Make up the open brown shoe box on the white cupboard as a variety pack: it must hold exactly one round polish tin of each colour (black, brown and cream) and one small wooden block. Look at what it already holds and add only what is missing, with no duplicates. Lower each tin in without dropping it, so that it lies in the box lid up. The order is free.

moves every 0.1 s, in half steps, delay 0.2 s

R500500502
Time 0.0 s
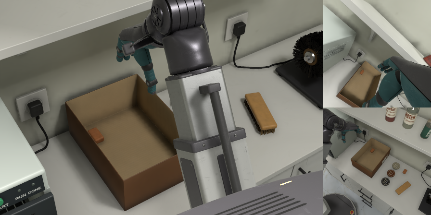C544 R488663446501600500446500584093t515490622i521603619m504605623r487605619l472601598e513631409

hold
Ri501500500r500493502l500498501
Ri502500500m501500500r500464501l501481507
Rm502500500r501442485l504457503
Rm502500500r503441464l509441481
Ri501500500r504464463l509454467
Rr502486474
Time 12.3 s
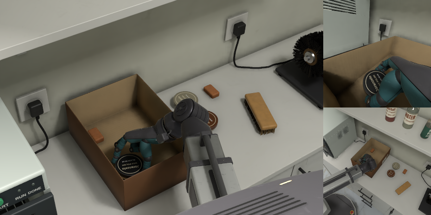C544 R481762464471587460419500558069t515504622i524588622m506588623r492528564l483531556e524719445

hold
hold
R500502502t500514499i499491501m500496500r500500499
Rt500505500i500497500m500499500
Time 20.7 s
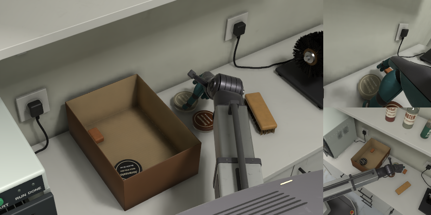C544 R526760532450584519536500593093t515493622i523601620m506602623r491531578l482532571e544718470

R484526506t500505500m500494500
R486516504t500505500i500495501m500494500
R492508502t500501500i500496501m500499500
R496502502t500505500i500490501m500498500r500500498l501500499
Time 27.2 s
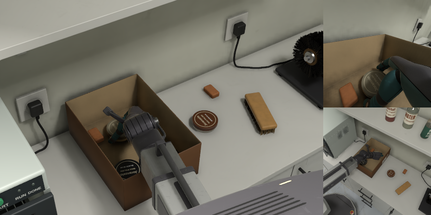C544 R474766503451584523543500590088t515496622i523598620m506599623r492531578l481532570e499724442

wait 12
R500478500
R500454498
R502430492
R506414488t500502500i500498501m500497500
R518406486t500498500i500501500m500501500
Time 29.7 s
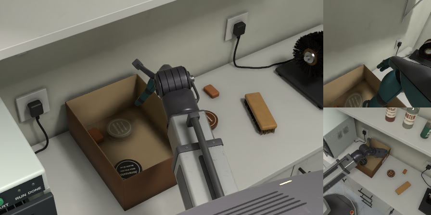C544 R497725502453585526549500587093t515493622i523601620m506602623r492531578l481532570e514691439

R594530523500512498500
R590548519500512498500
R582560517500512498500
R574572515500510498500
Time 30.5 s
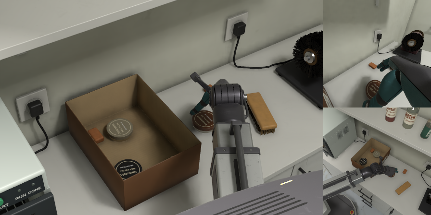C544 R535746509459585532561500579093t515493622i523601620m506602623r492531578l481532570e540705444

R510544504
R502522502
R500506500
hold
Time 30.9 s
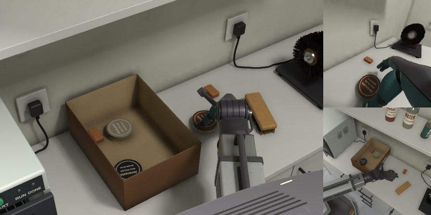C544 R540758510460586532563501578093t515493622i523601620m506602623r492531578l481532570e544716445

hold
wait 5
R494512504
R488526508502500500500t500502500i500490503m500497500
R486534512t500506500m500494500
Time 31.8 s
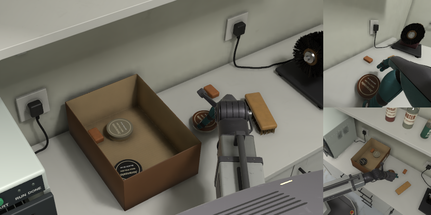C544 R540758510460586532563500578093t515493622i523601620m506602623r492531578l481532570e544716445

R486536512t500509500m500494500
R486526512t500505500m500494500
R488516510t500505500m500495500
R494508506i500496501m500498501l501500500
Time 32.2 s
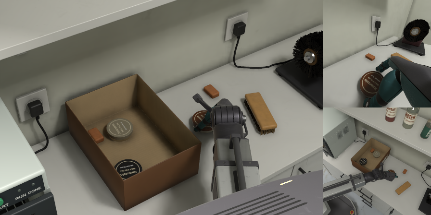C544 R537765512460585533563500578080t515499622i523591622m506596623r492531578l481532570e542722447

Rt500509500i500492501m500496500r500499497l501500498
Rt500515500i500488501m500493500r500499496l502499496
Rt500516500r500499496
Rt500518500i499487501m500493500r500499496l502499496
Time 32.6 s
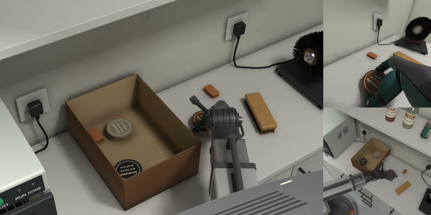C544 R535767513460585533563500578074t516502622i524590623m506592623r492531577l482532570e541724448

Rt501519499r500499496l501499496
Rr500499496l501499496
Rr500499496l501500496
Rt501518499i498487500r500499496l501500497
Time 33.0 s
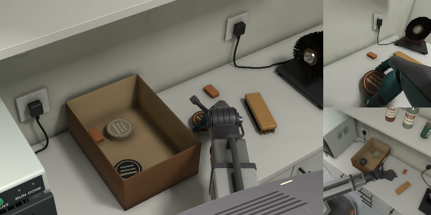C544 R536767513460585533563500578071t515503622i524589623m506589623r492530572l483531564e541724448

Rr500499496l501500497
R498490502r500499496
R498470502
R494444498500502500500r500500497l500501499
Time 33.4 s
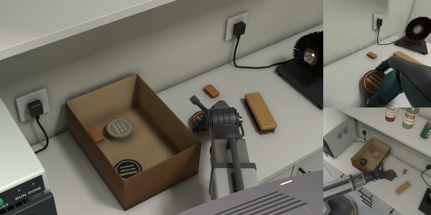C544 R535767513460586533563500578071t515503622i524589622m506589623r492528567l484530559e541724448

R488420494500506500500
R480408488500510498500
R468406482500512500500r499501498
R454410475500512500500
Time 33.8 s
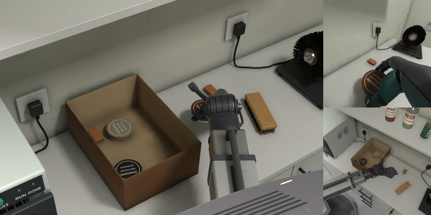C544 R534752512461586534565500576071t515503622i524589622m506589623r492528565l483531557e539714447

R442418467500514500500
R431430461500516500500
R421446455498518500500
R415464449498518500500
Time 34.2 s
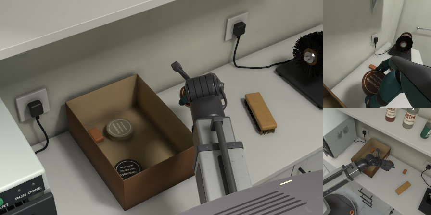C544 R523733506465586538573499568071t515503622i524589622m506589623r492529564l483531557e528698442

R411480447500516502500
R411502449500514502500
R413524451498512500500
R425540457498510500500
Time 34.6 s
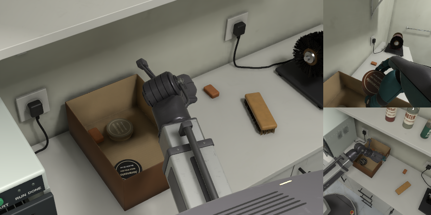C544 R505725494470585543582499558071t515503622i524589622m506589623r492529564l483531557e510691432

R446546471498508500500
R468536484
R488518494
hold
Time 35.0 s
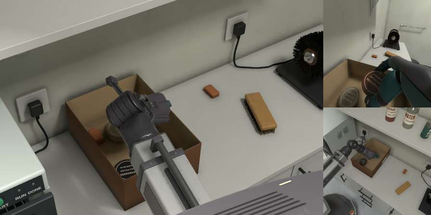C544 R490734486474586545586499551071t515503622i524589622m506589623r492529564l483531557e494696425

R500500502
hold
R496510500
R492528496498500502500
R490552496
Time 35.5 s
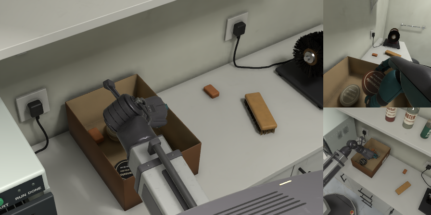C544 R490735485474586544586499551071t515503622i524589622m506589623r492529564l483531557e493698425

R490572500
R496582504
R502586508
R506576508
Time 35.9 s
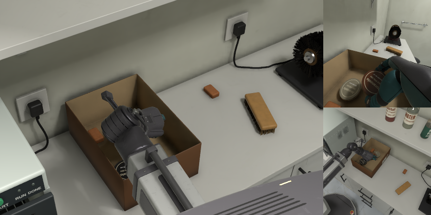C544 R488746484473586544586500551071t515503622i524589622m506589623r492529564l483531557e492706424

R504558504
R502540502
R500526502
R500514500
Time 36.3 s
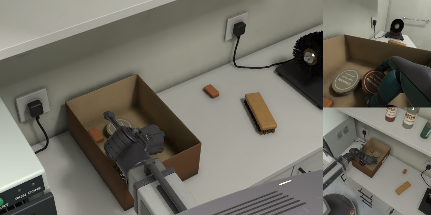C544 R488762486473586544586501551071t515503622i524589622m506589623r492529564l483531557e492720425

hold
hold
R500504502
hold
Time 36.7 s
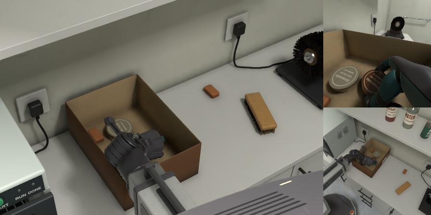C544 R488766485473586544586500552070t516503622i524589622m506589623r492529564l483531557e492723425

R500500502
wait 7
Rt500513500i499491501m501496500r500500499
Rt500504500i500497500m500499500
Rt500499500i500501500m500501500r499500500
Rr499500500
Rt500499500m500501500r500500499
Rt500499500i500501500m500501500r500500499
Rt500497500i500503500m500504500
Rt499493500i499507499m500507500r500500503l500500502
Ri500508498m500509500l500500508
Rt499497500i500505499m500506500r500502509l500499508
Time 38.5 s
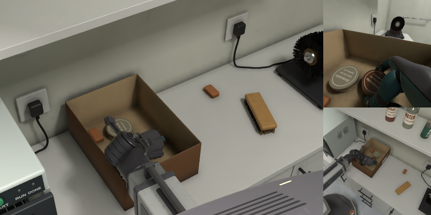C544 R488766485473586544586501552077t516500622i524593622m506591623r492529565l483531557e492722425

Rt500501500i500501500m500502500l500501508
Rr499502506
Rl500502504
Rr499501503
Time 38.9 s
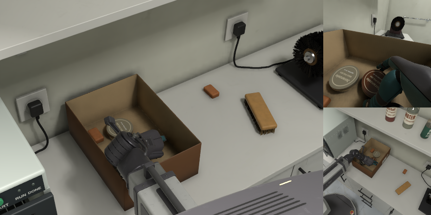C544 R488766486473586544586501552089t515495622i524599620m506599623r492530573l482530565e492722425

Rr500500502l500501502
R500496502l500500502
R500480502
R500462500
R496438500
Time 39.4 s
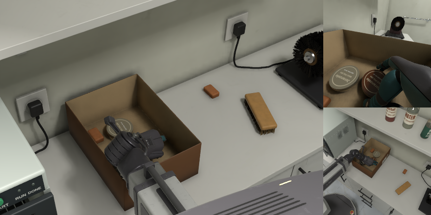C544 R488765486473586544586501552088t515496622i524599621m506599623r491531578l482532570e492722425

R492418502500498500500t500497499i500503499m500503499
R492414504500488500500t500494500i500505499m500506500
R490416504500476500500
R492424504502470500500t500497500
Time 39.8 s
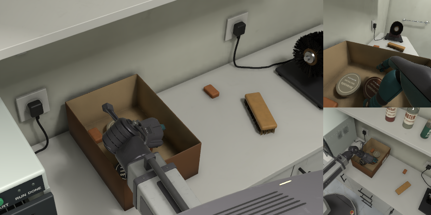C544 R487752485473586543585501552089t515496622i524599621m506600623r491531578l482532570e492711425

R492434504502468500500
R494440502502466500500
R494442502502466500500
R494440498500466500500
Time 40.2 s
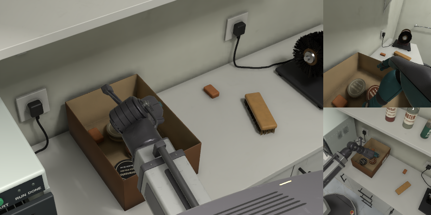C544 R485735486465586537573500569093t515490622i524603619m506605623r491531578l482532570e496698424

R496438496500468500500
R496434492502470502500
R498436492500474502500
R498450494500484500500
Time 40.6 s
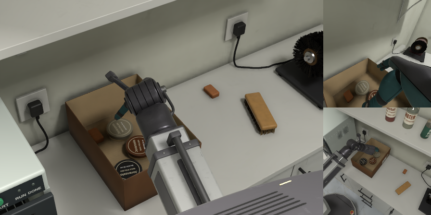C544 R484721485457586527553500585093t515490622i524603619m506605623r491531578l482532570e503687424

R498468496500494500500
R498484498
hold
hold
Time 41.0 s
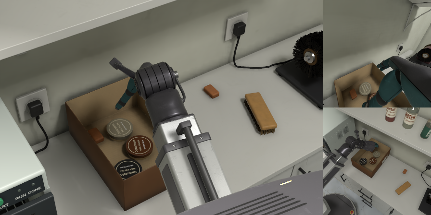C544 R483709483454586521542500591093t515490622i524603619m506605623r491531578l482532570e507678424

hold
hold
hold
hold
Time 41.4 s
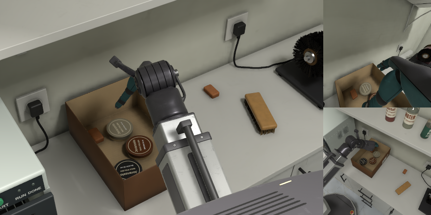C544 R483709482453586521541500591093t515490622i524603619m506605623r491531578l482532570e507677424

hold
hold
hold
hold
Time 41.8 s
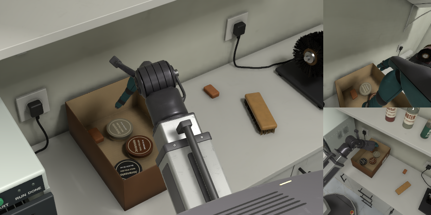C544 R483709482453586521542500591093t515490622i524603619m506605623r491531578l482532570e507677424

done
